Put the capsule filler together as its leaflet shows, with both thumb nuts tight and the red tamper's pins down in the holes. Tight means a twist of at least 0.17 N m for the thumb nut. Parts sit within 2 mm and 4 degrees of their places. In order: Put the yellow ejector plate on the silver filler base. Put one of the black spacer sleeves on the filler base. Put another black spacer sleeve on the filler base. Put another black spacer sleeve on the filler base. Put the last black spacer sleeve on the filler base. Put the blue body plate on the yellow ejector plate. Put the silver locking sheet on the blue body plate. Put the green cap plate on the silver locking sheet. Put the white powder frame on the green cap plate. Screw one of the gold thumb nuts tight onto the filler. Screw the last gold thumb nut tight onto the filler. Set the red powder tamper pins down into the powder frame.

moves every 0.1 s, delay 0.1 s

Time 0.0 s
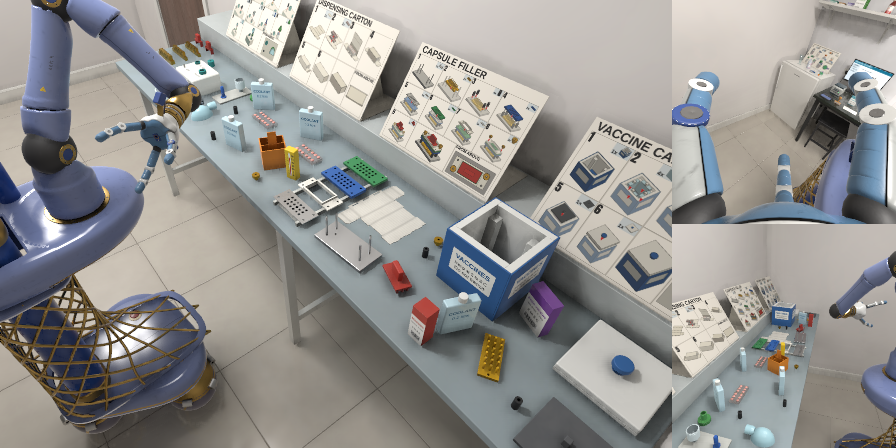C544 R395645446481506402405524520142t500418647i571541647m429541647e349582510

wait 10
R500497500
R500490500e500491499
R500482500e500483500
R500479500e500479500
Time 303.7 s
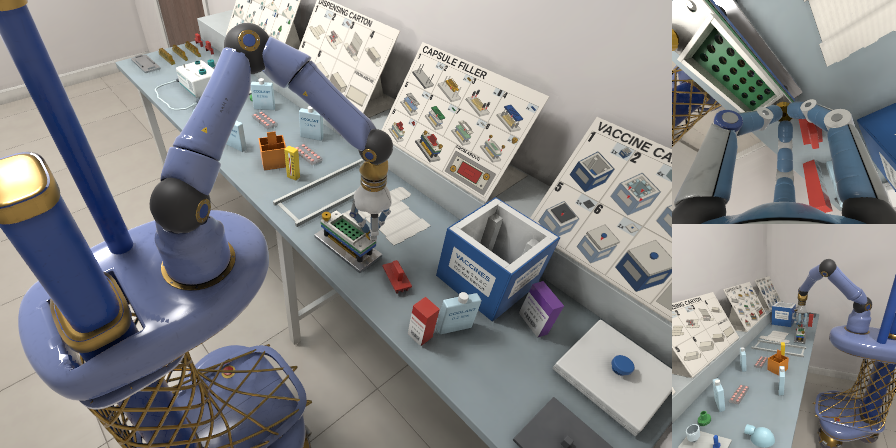C544 R522703453501600499579499439011t500489644i513505645m488509645e456596477

R498504501501554501500t500515491i476488483m523485483
R497504502501555501500t500516490i475488482m523484482e496517514
R497504502501555501500i474488481m524484481e497519514
R497504502501554501500t500517489i473487480m525483480e497518513
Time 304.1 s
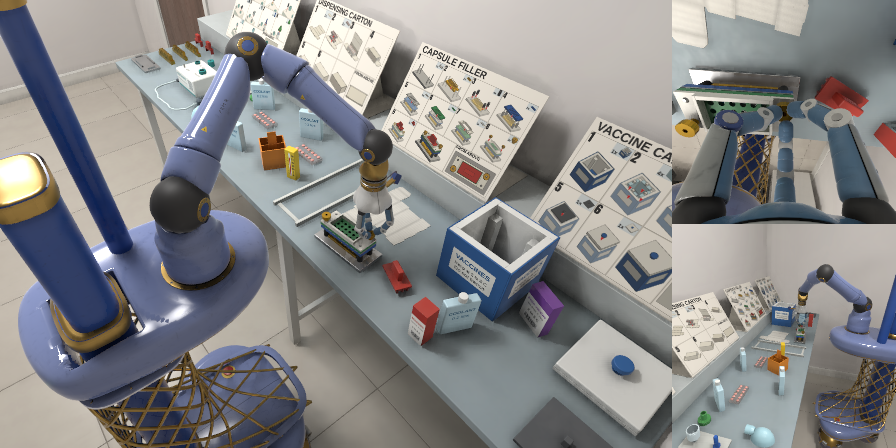C544 R522703452501600499508499400011t500489644i514505645m489509645e454603482

R497504502501554502500e498517511
R498504502501555502500e499516510
R498504502501555501500e498516509
R498504503501554501500e498515508
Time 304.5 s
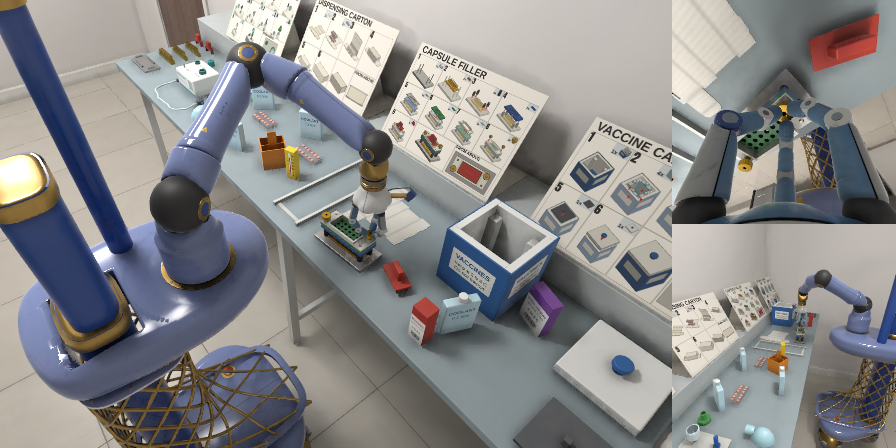C544 R522703452501600499432500427011t500489644i515504645m490509645e453610487

R498504503501554502500e499515508
R498504503501554502500e500515507
R498504502502555501500e499520509
R498504502502552501500e499520508
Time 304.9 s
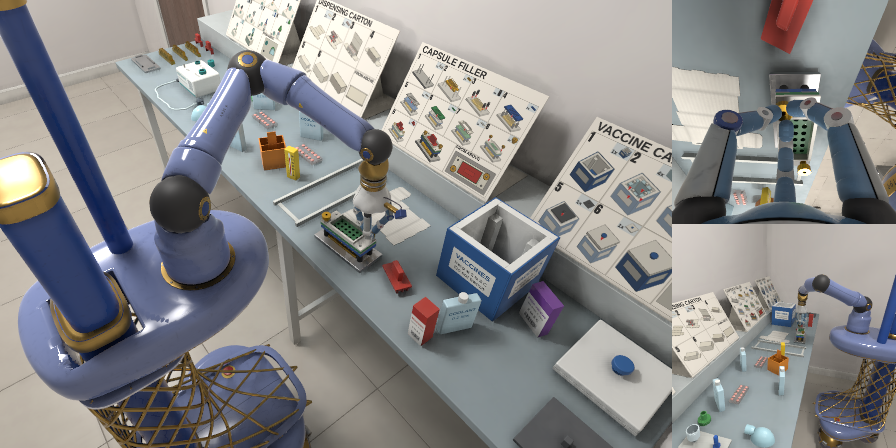C544 R522703452502600499400502501011t500488644i515503645m490509645e452617490

R498504502501532502500e500513505
Re501506502
hold
R498504502501500501500
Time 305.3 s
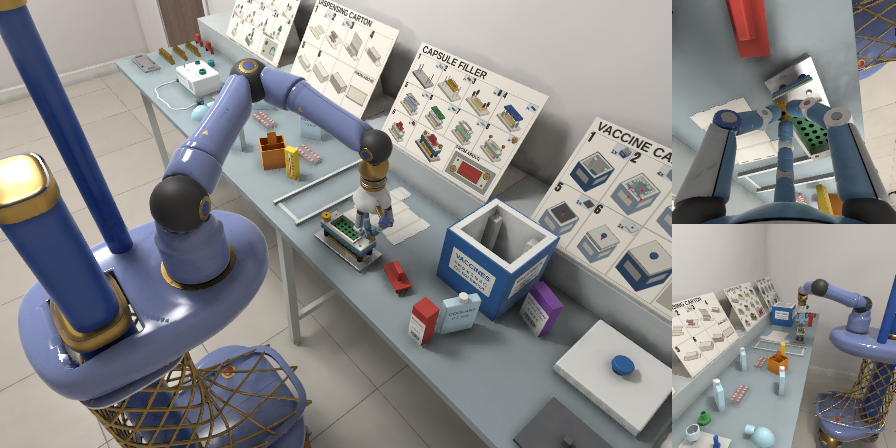C544 R522703453501600499404501529011t500488644i515503645m490508645e452620491

hold
Ri472488480
Rt500512493i480492487m517488487
R498504502500495501500t500499499i495501497m502497497
R498504502500477501500t500489502i506507501m490503501
R499503502500458500500t500488503i508509502m488505502
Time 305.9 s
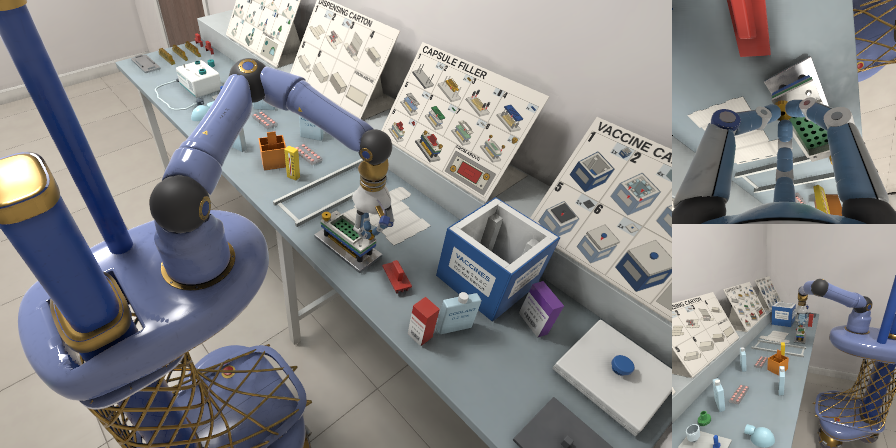C544 R521703453501600499401501515012t500486643i515503643m489507644e452619491

R499503502501450500500t500486504i510510504m488506503e502489495
R500503501500447500500t500487504i505507502m495503501
R501500499500448500500t500495502i501503501m499501501e502489495
R500499499500449500500t500501500i499500500
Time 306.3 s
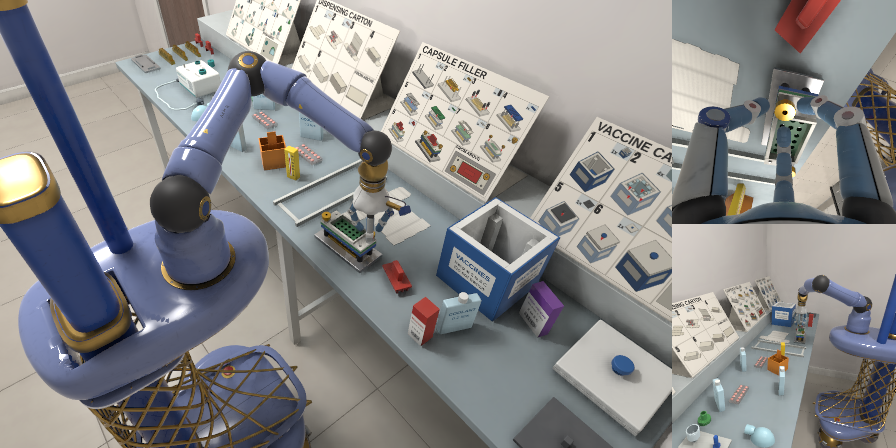C544 R521704453500600500419500441037t500471647i523513647m478513646e453614489

R500500500500449499500t500504499i499499500
R500500500500449499500e501488494
R500499499499449499500i499500500
R500500500499449499500
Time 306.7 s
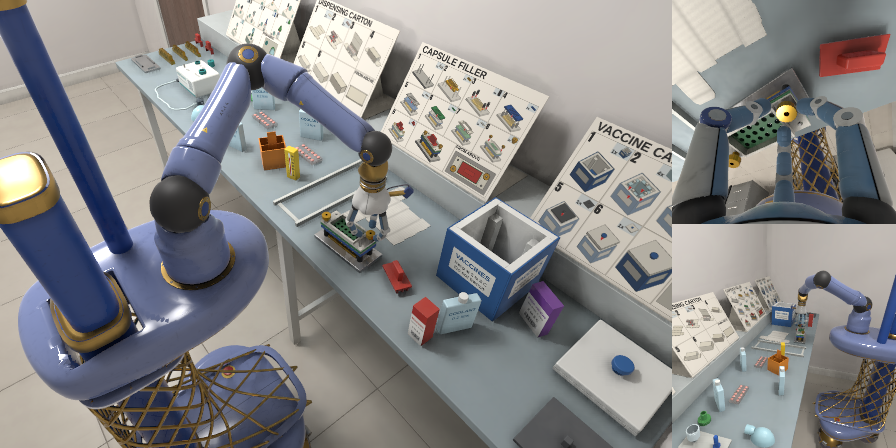C544 R521704453501600499484500401034t500475647i522512647m479513647e453608486

R500500500500449499500e502487491
R500499500500449500500
R500499499499448500500
R501499499499449499500e503486490
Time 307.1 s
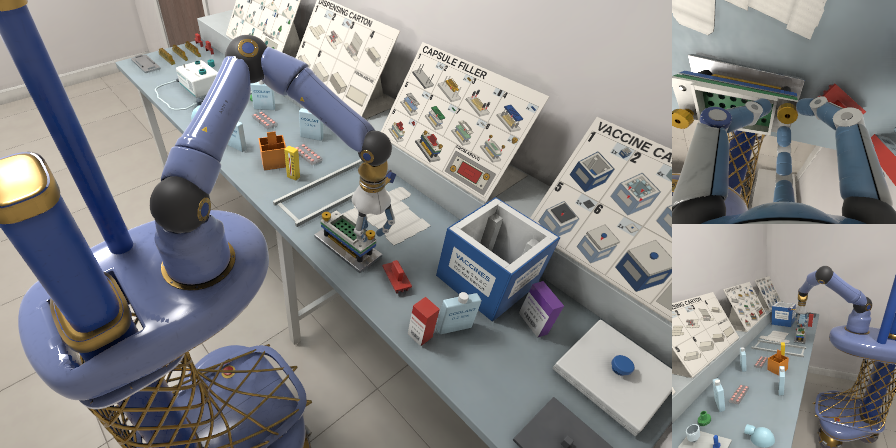C544 R521704453500600499559499419033t500475646i521512647m479513647e455601481

R501500500500450499500
R500500500500449500500e504487488
R500499499499449500500
R500499500499449499500
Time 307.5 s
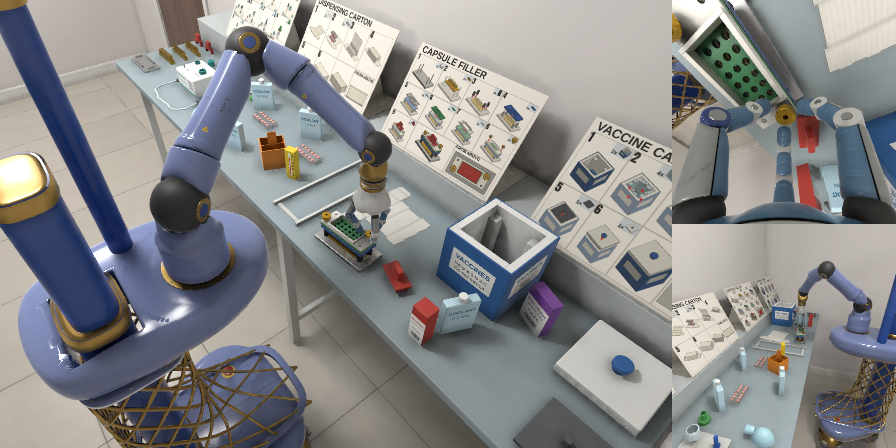C544 R521704453500600499599499484033t500475646i521512647m479513647e456596476

R500500500500449499500e505487486
R500500499500449500500
R501499500499449500500
R501499500499449499500
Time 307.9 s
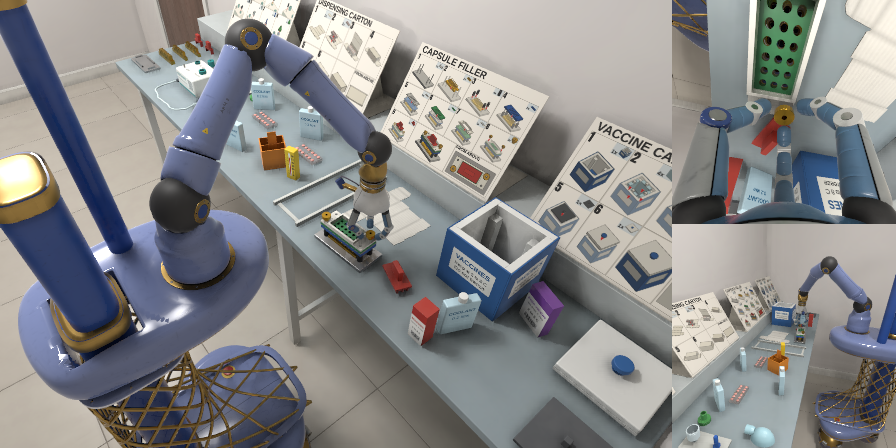C544 R521704453500600500581500558033t500475646i521512647m479513647e459590469

R500499500499449499500e504490485
R500499499499449500500
R500500499499449500500
R500500499500449499500e506491484
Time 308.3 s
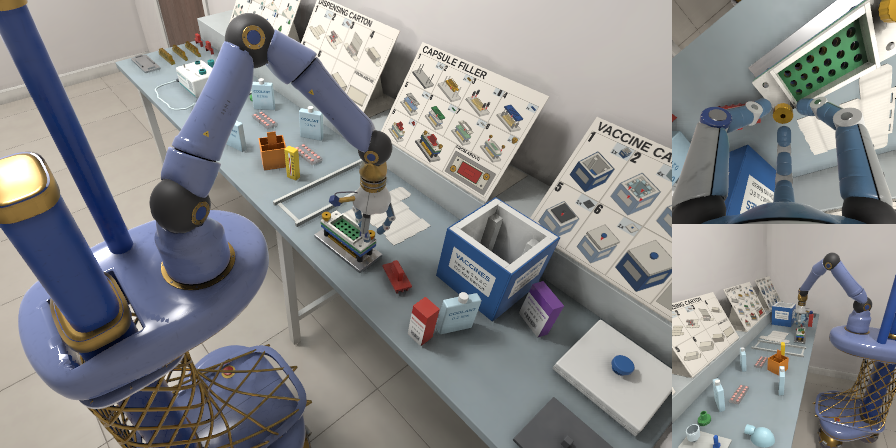C544 R521704453500600500516500599033t500475646i521512647m479513647e461585461

R500499500499450499500
R500499500499449500500
R501500500499449500500
R501500499499449499500e505495485
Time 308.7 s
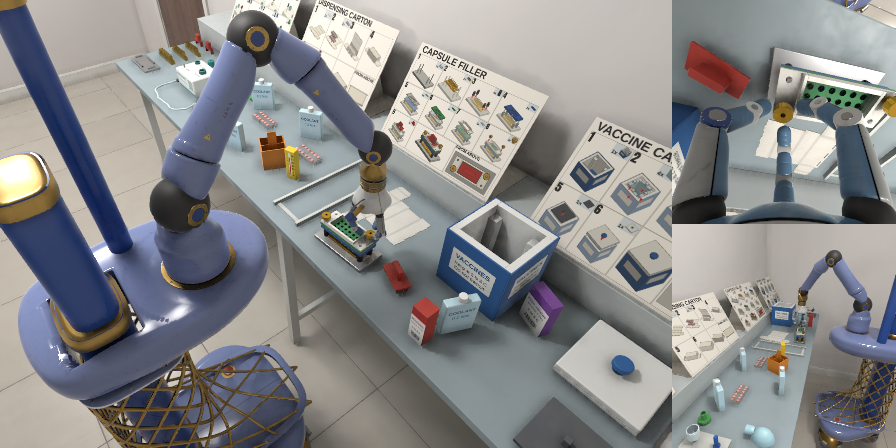C544 R521704453500600500442500582033t500475646i521512647m479513647e464582454

R500499499499449499500
R499499499499453500500
R500500499499470500500e506496485
hold
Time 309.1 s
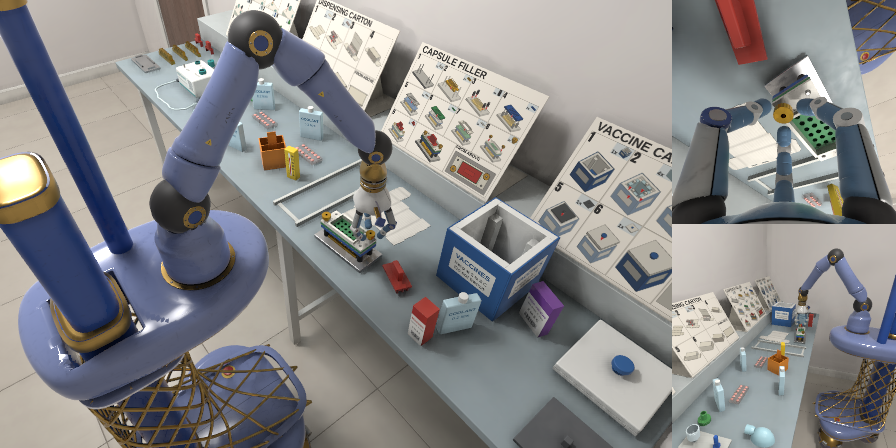C544 R521704453500600499405501530033t500475646i521512647m479513647e466580447

hold
hold
Rt500505500i495497500m505497500
R500500501t500511500i491495500
R500500501500501500500i495497500m505497500e502499495
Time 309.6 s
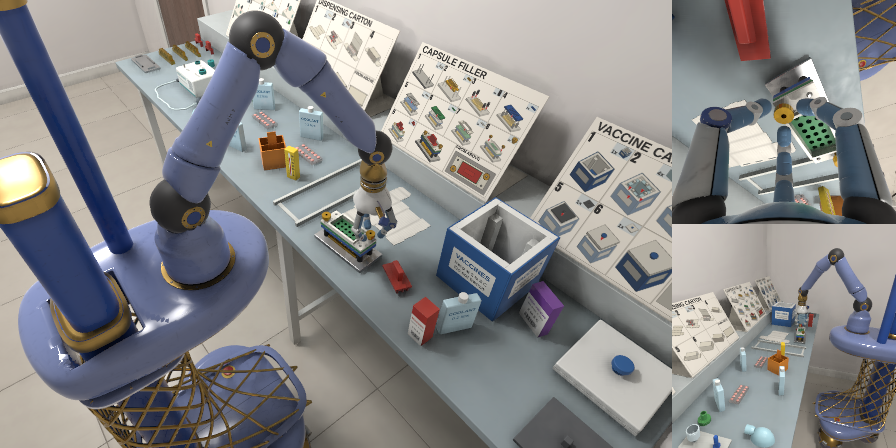C544 R521704453501600499404501530029t500478647i519511647m481511647e466580447

Rt500505500i495497500m505497500e503498493
Rt500502499i498498499m502498499
R499502500500501500500t500511494i485491492m514492492
R499504500500502500500t500519489i476486484m524486484
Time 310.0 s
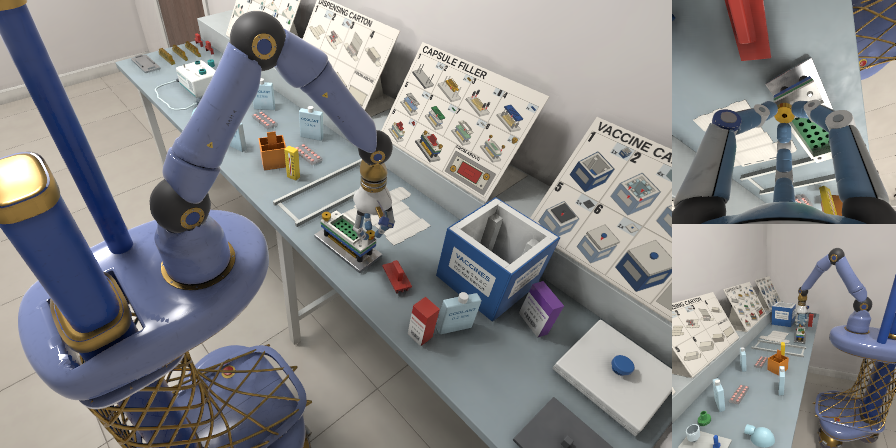C544 R521704453501600499405501530020t500482647i515509647m484509647e467579445

R500505500501506500500t500521489i475485483m524486484
R499505500501522501500t500524485i470483477m529484479
R499505500501540501500t500525485i468481475m530484478
R499505500501549501500m531484477e496507518
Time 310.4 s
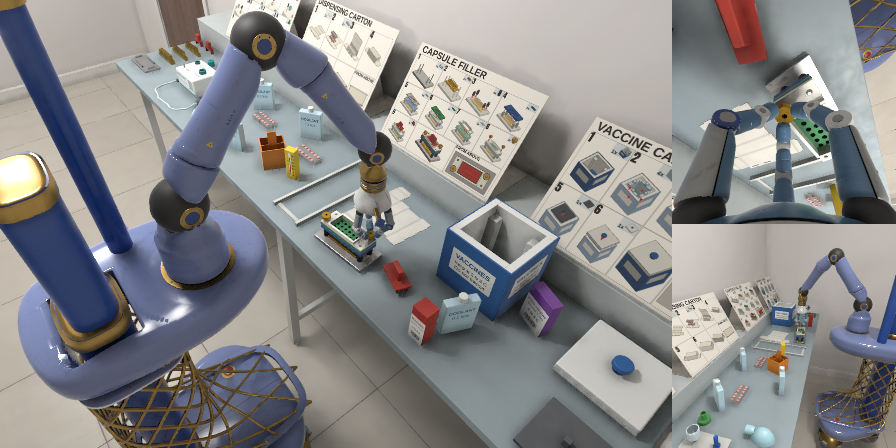C544 R521704453501600500415501552016t500485645i514509646m486507645e467580447

R499507500500551501500t500518490i471483479m527487481
R500507501500551501500i474485481
R499507501501551500500t500519489i473484480m528487480
R499507501501551500500t500520488i472484479m529486479e497510518
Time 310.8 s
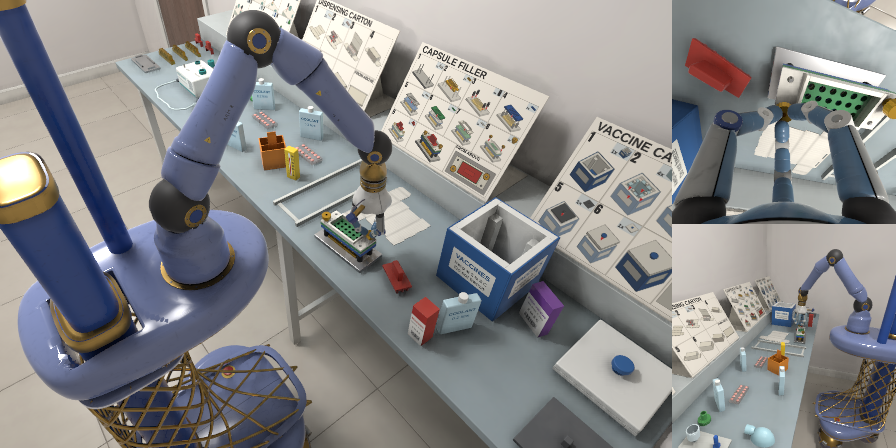C544 R521704453501600500475501597010t500489644i512507645m486505645e464582454

R499507501501551501500t500520487i471483477m530486477e497511520
R499508501501550501500e498512519
R499508501501551501500e498512518
R499508501501551501500e497513518
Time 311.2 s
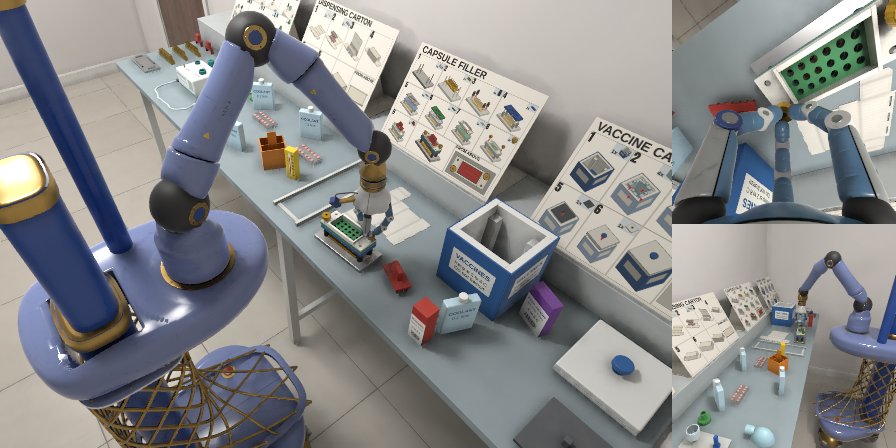C544 R521704453501600499549500587010t500489643i512507645m486505645e461585462

R499508502501551501500e497514519
R499508502501551501500e497514519
R499508502501551501500e497515518
R498508502501550501500e497515517
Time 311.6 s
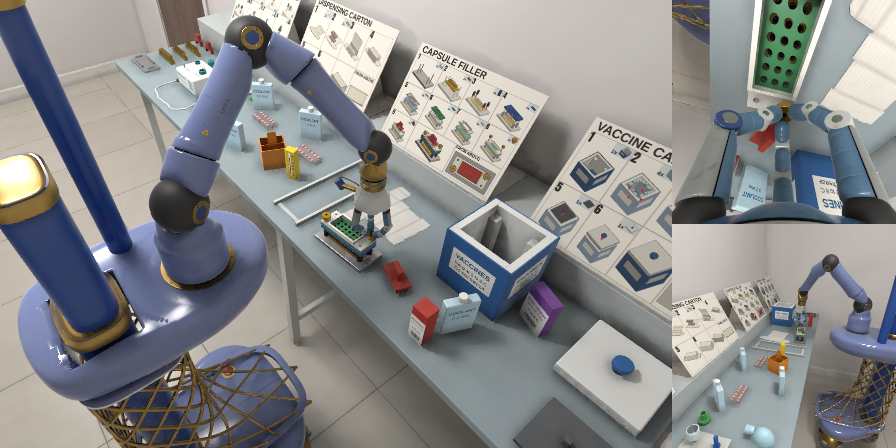C544 R522704453501600499596499529010t500489643i512507645m486505645e459590469

R498508502501551500500e497516517
R498508502501550501500e497516517
R498508502501549501500e498517516
R498508502501544501500e498515513
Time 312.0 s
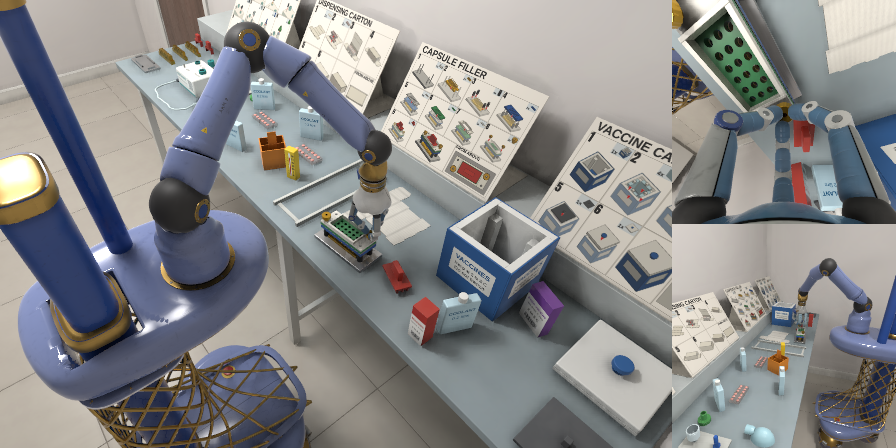C544 R522704453501600499589499455010t500489643i512507645m486506645e456596476

R498508502501537501500e499513511
R498508503501533501500e500513510
R498508503501533501500e500512509
R498508503501533501500e500512509
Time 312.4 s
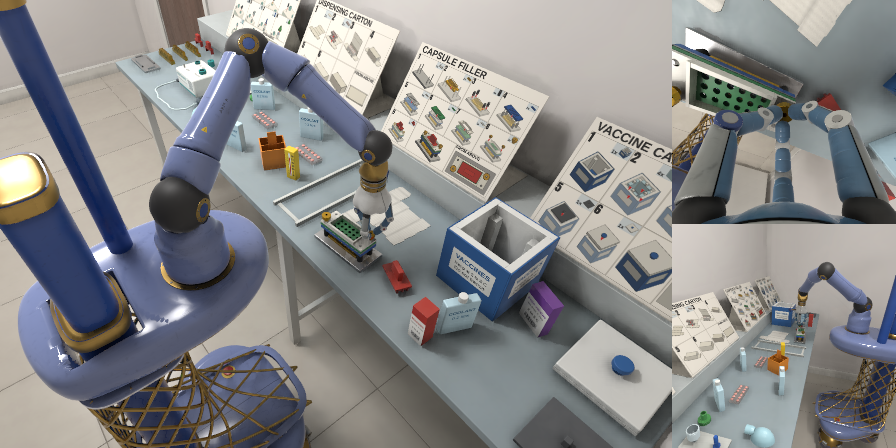C544 R522704453501600499551498414010t500489643i512507645m487506645e455600480

R498508503501533501500e500513509
R498508503501533501500e500513508
R498508503501533501500e500512507
R498508503501532501500e500512507
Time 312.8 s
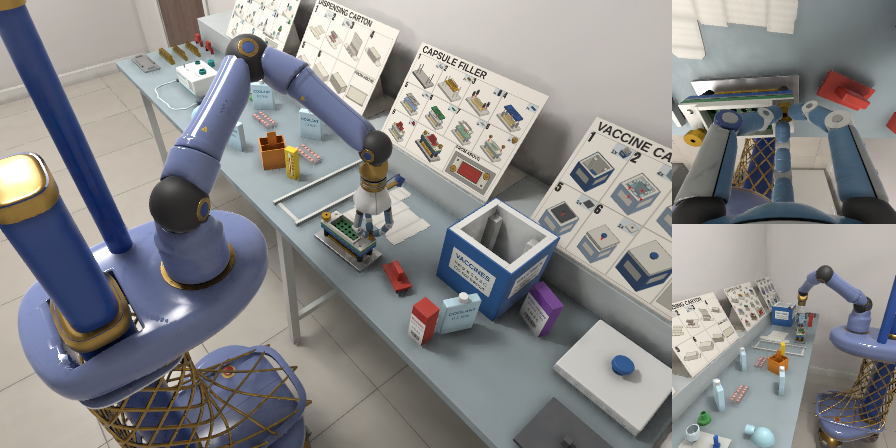C544 R522704453501600499503499400010t500489644i512507645m487506645e454604483

R498508503501532501500e500512507
R497508503501533501500e500512507
R497508503501533501500e500512507
R497508503501533501500e500512506
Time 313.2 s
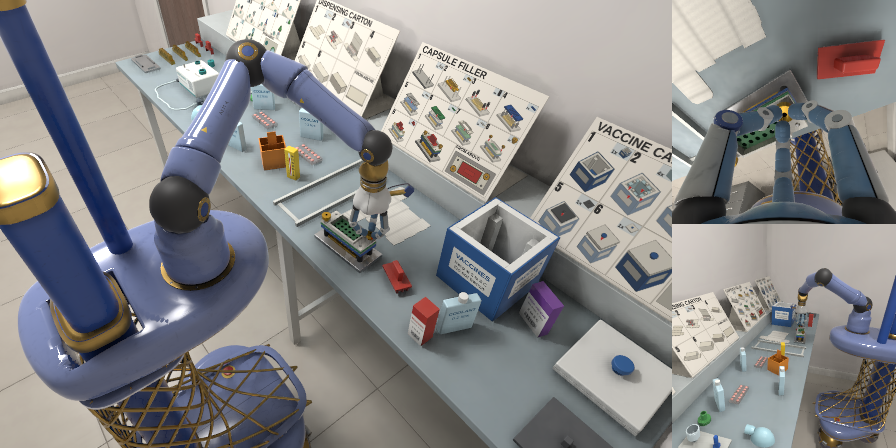C544 R522704453501600499456500410010t500489644i513507645m487506645e453608486

R498508503501531502500e501511505
R498508503501520502500
hold
hold
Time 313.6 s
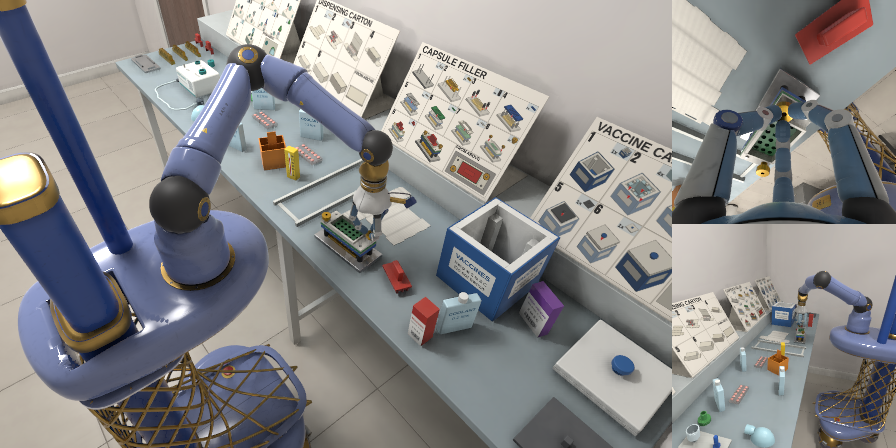C544 R522704452501600499427500431011t500488644i513506645m487506645e453610487

R498508503501511501500
R498508503501521501500
R498508503501524501500
R498508503501525501500e500511505
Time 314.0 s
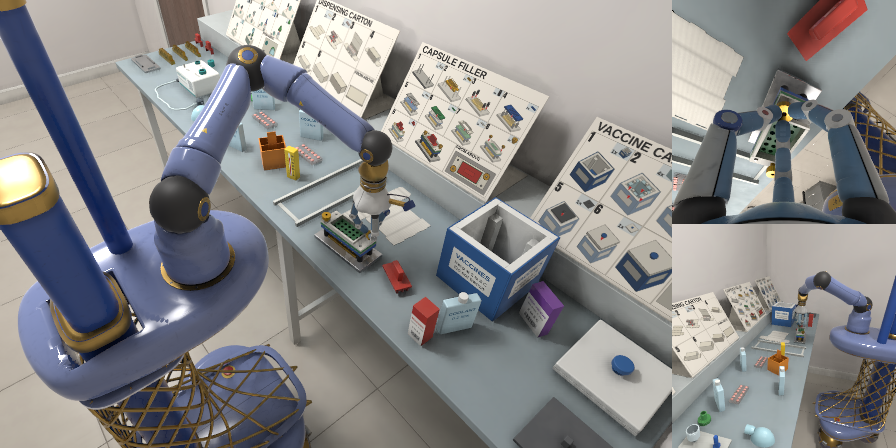C544 R522703453501600499415501447011t500488644i514506645m488506644e453611487

R498509503501526502500e501512506
R498509502501526502500e502510504
R498509502501525501500e501509503
R498509501501526501500e501509503
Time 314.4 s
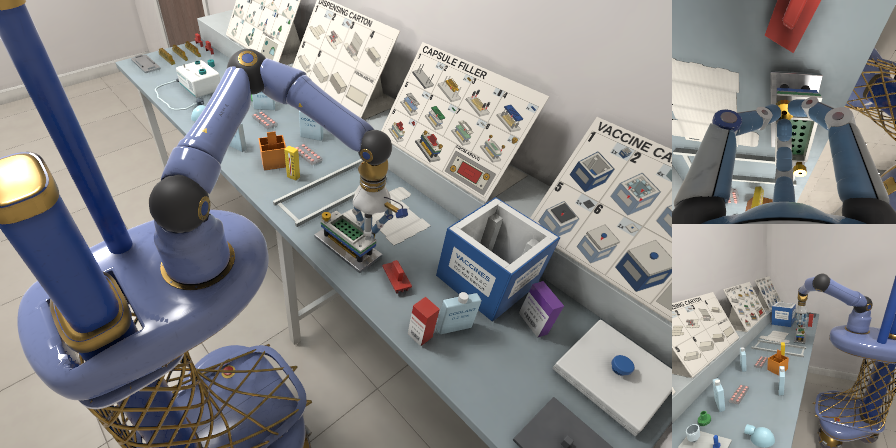C544 R522703453501600499402501482011t500487644i516504645m491506644e452614489

R498509501501526502500e503509503
R498509501501526502500e503509503
R498509501501526501500e502509503
R498509500501525501500e502509502
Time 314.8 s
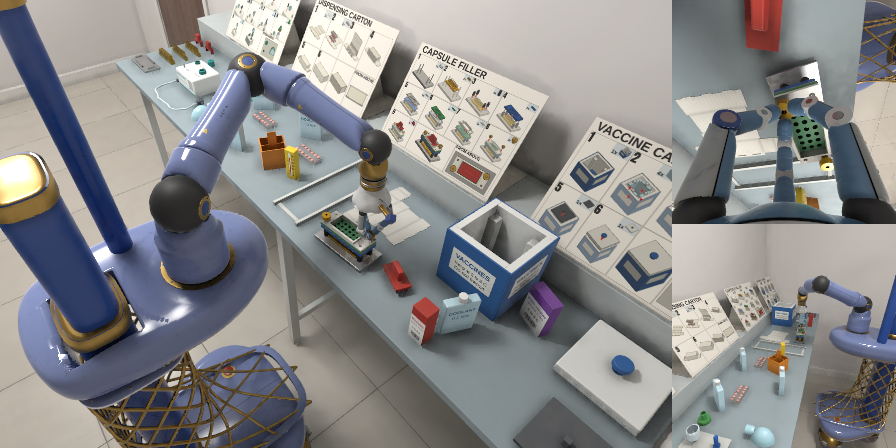C544 R522703453501600499402502519011t500487644i517503645m492506644e452617490

R498509500501521502500e503508502
R497509499501517502500e502522507
R496510498501514502500e500558516
R496510499501509501500e500585516
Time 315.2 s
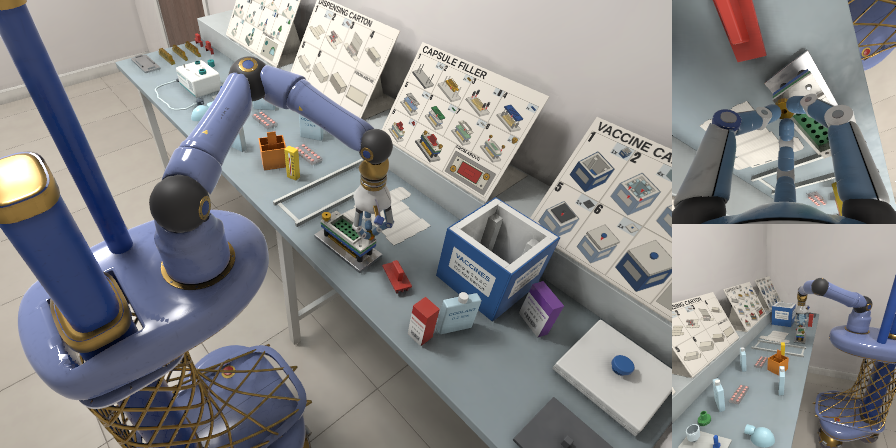C544 R522703453501600499411502546012t500487644i519500645m493508644e451629494

R495510500e501559507
Re501523501
hold
hold
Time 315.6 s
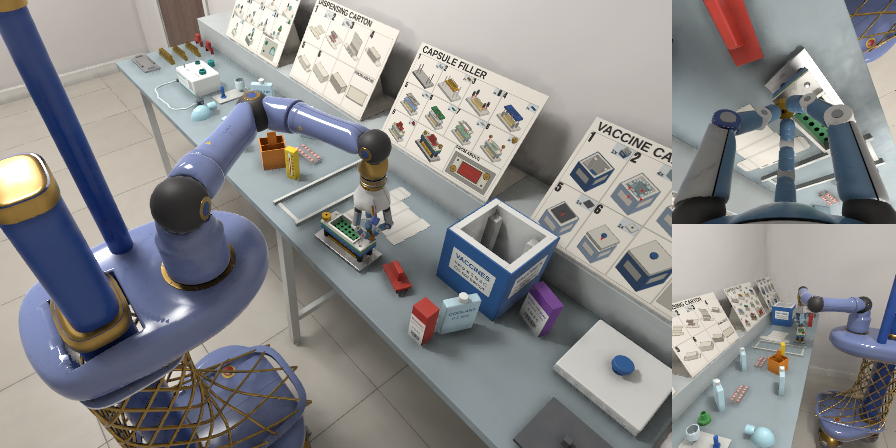C544 R522703453503600499413503550012t500487644i519500645m493508644e451643496

R496507500501499502500t500522488i465489477m522484481
R496504500501496502500t500512493i474494486m512489489
R496501500501495502500t500497500i492503497m496499499
R496499500501496502500t500489502i504510501m486504503
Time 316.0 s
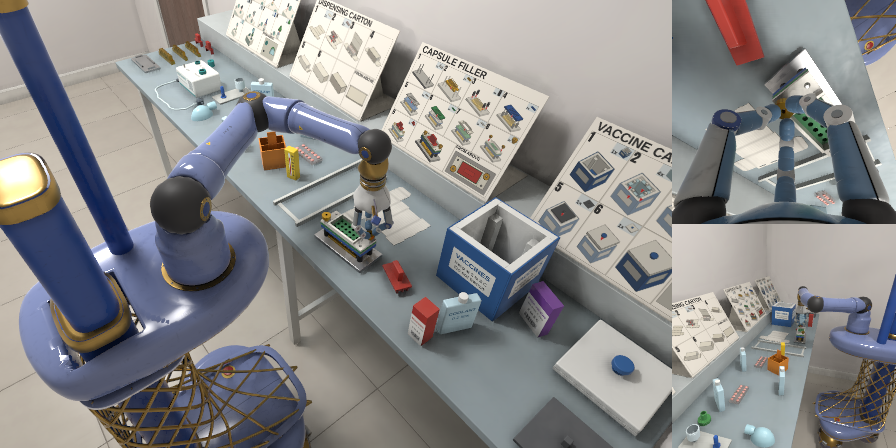C544 R522703453502600499411502545012t500487644i518500645m493508644e451642496

R497498500t500488503i505512502m484506504
Rt500488503i507512503m487506504
Rt500492502i503506501m495503501
R500500500500500500500t500499500
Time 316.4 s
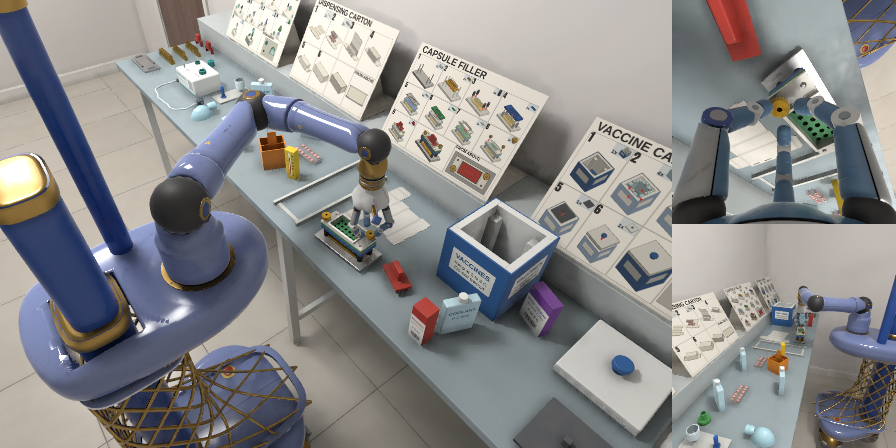C544 R521703453500600500410500543035t500474647i522512647m478513647e451641496

R500499500500499500500t500504500i498499500m502499500
R500492499500496500500t500505498i496497498m504497498e501500500
R500485499500492500500t500503500i498499500m502499500
R500487499500487499500t500504499i496497499m504497499
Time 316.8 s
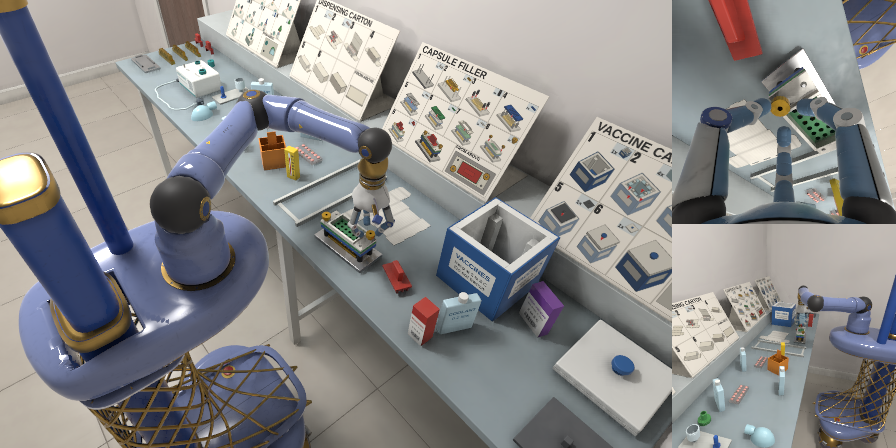C544 R521700453500600500408501539030t500476646i519512646m480511646e452640496

R501492498500483499500t500507498i492495497m508495497
R502493497500481499500t500500501i501500500m499500500
R503495497500481499500t500498501i503502501m497502501e502497499
R502496496500481499500t500496501e503500499
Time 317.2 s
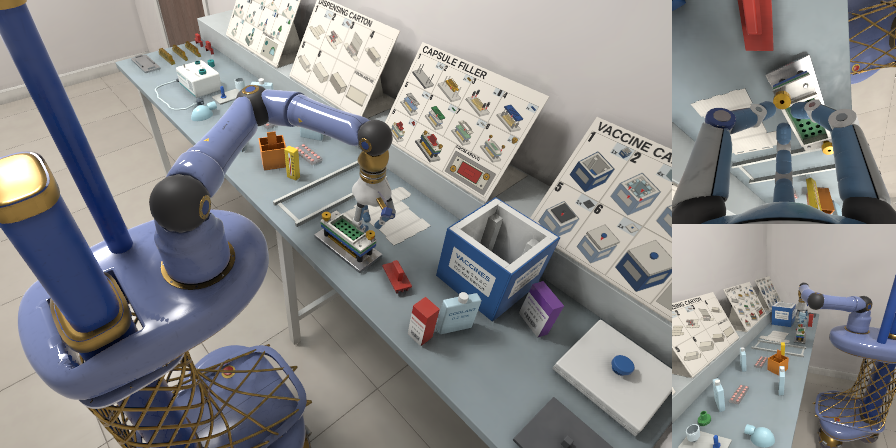C544 R522696452502600500401502514022t500480646i516509645m484509645e452638495

R502496496500481499500
R503497496500481499500
R503498496500482498500
R503498496500482498500e502498499
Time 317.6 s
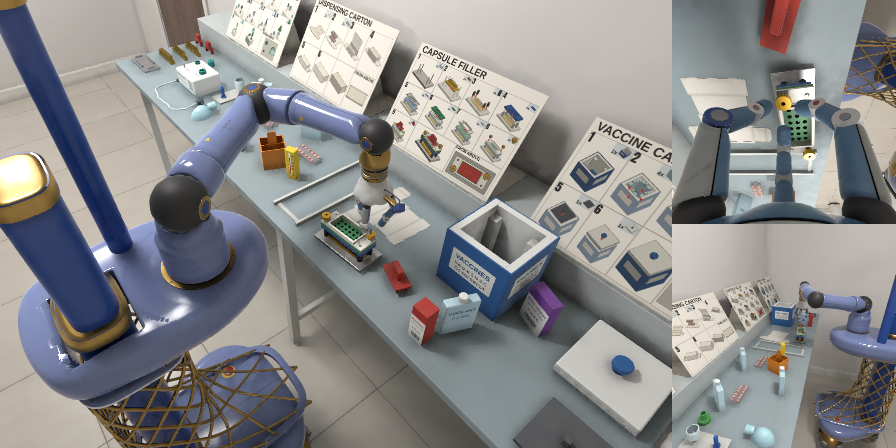C544 R523695451503600501401503485029t500477646i519511646m480511646e453636495

R502498496500481498500e504500498
R503499496500481499500
R503499496500482498500
R502499496499482498500
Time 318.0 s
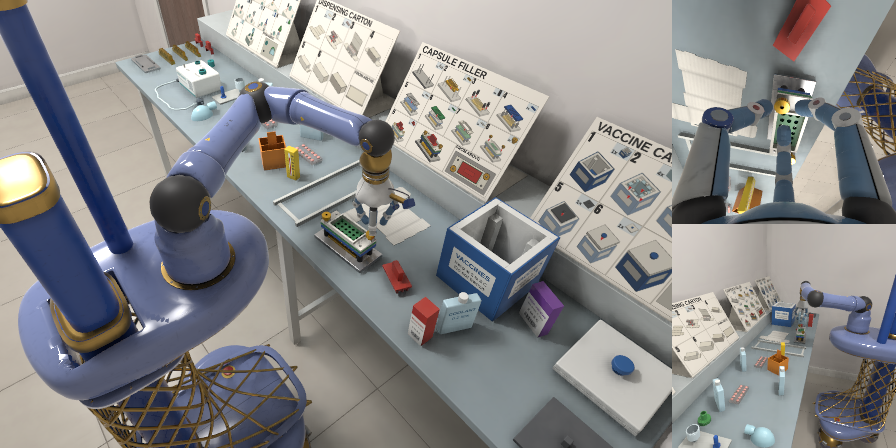C544 R524694449504600502410505457029t500477646i519511646m480511646e455634494

R502499496499481498500e502499499
R503499496499481498500e503501499
R503499496499482498500e502499499
R502499497499482498500e501497499
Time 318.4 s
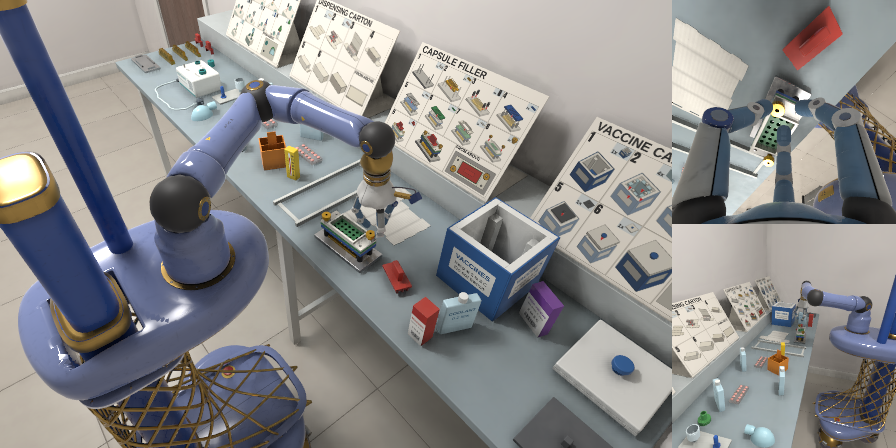C544 R525694447507600502426506433029t500477646i519511646m480511646e455634494

R502500497499481498500
R503500496499481499500
R503499496499481499500e503499499
R502499497499482498500e501501500
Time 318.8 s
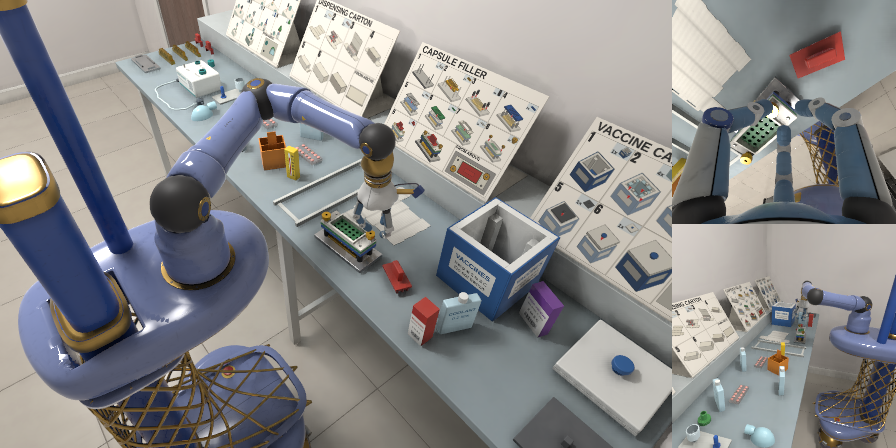C544 R527693446508600503448506415029t500477646i519511646m480511646e457632493

R502499497499482498500
R502499496498481498500
R503500496498482498500e502499499
R502500497499482498500e503501499
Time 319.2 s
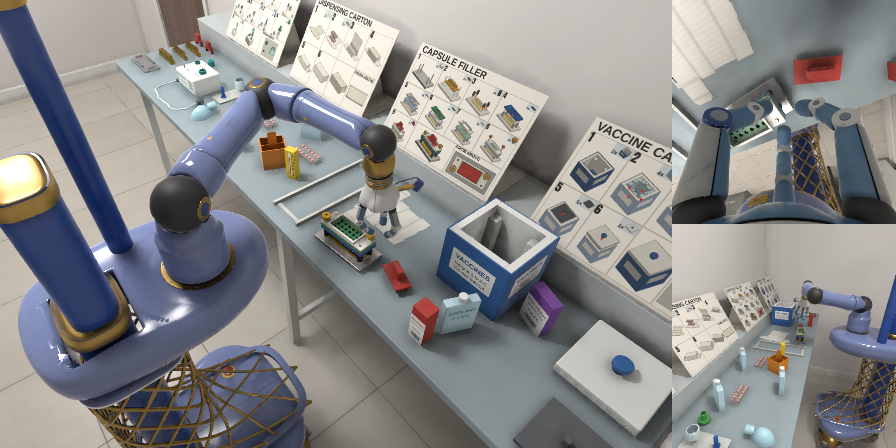C544 R528693444510600503474505403029t500477646i519511646m480511646e457632492

R502500497498481499500
R502500497498481499500
R502500497498482498500
R502500496498482498500e502500499
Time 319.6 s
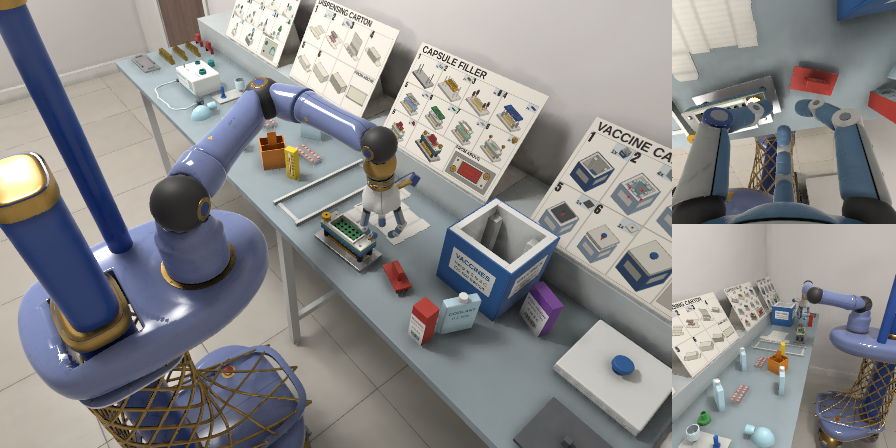C544 R529693443510599503503503400029t500477646i519511646m480511646e458631492

R502499497498481499500e503502499
R503499497498481499500
R502500496498482499500
R502500496498482499500
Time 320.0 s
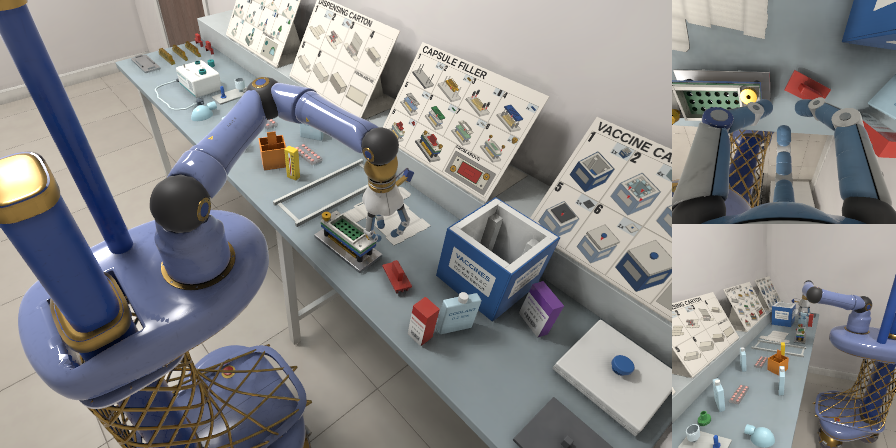C544 R530693442511599503531499405029t500477646i519511646m480511646e460630491

R502500497498481499500
R502500498498481499500e503502499
R503500497497482498500
R503500497497482498500
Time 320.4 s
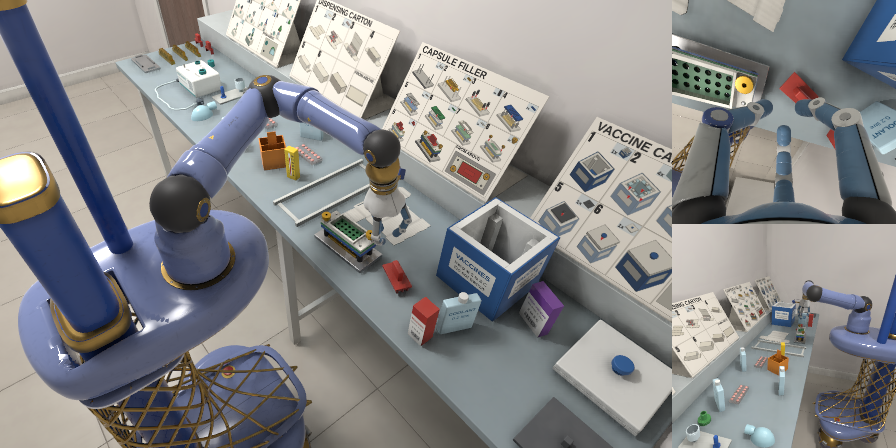C544 R531693440512599503557496418029t500477646i519511646m480511646e461630491

R502500497498481499500
R502499496498481500500
R502500496497482500500e504501498
R502500497497482499500e503503499
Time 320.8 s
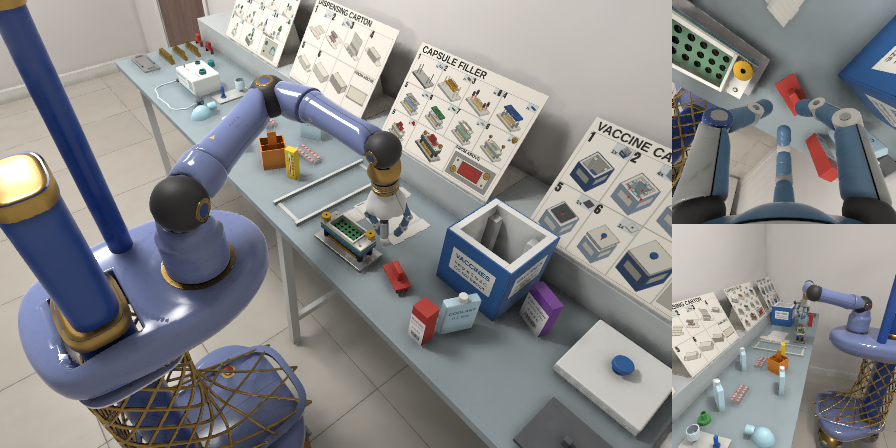C544 R532693439512599503578493438029t500477646i519511646m480511646e462629490

R502500498498481499500
R503500497498482500500
R503500496497482500500
R502501497497481499500e503501498
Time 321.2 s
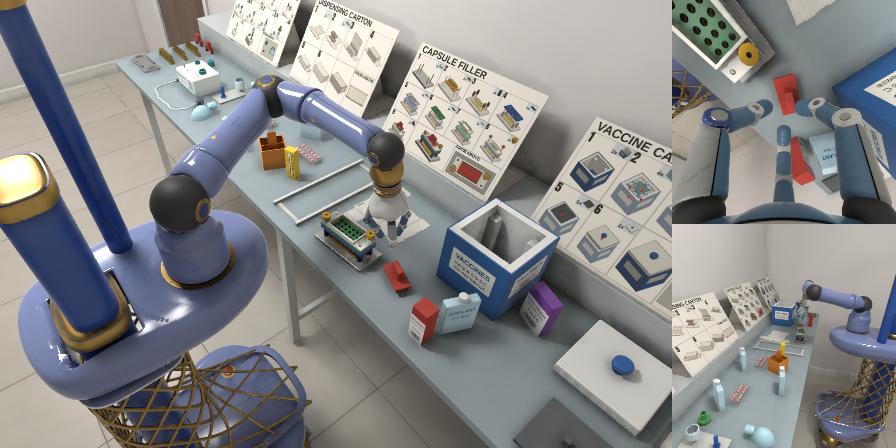C544 R533693438511599502592490462029t500477646i519511646m480511646e464628489

R502501497498481500500
R502500497498482500500
R502500497498482500500e504500498
R502500497498481500500
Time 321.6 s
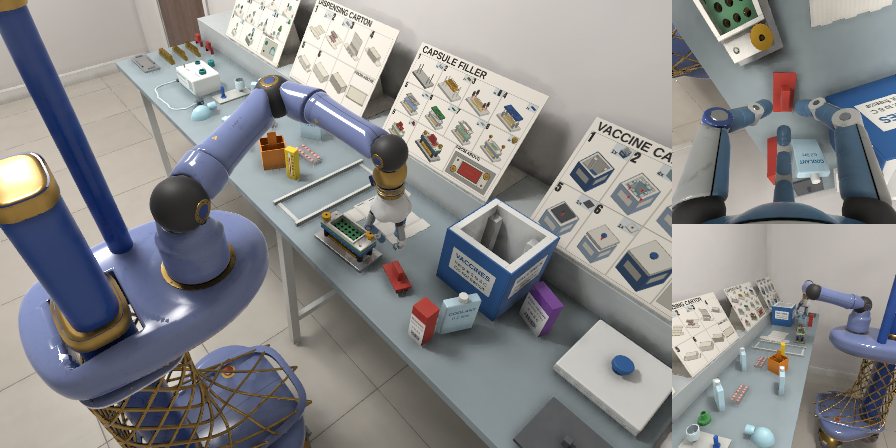C544 R534694436511599502599490491029t500477646i519511646m480511646e465628488

R503501497498481500500
R502501496498482500500
R502501497498482500500e504502498
R502501497498481500500
